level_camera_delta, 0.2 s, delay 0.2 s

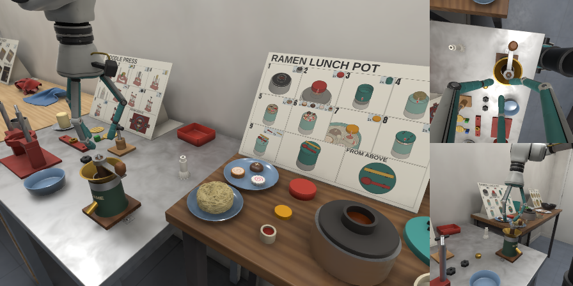R -265 253 495, -7 100 6, -85 -3 -52, 42, tips 0 -27 199, 23 14 199, -24 13 199. Camera 441, 0 47 88, 100 0 0

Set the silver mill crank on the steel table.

R509527474499514501499t500500500i500500500m500500500
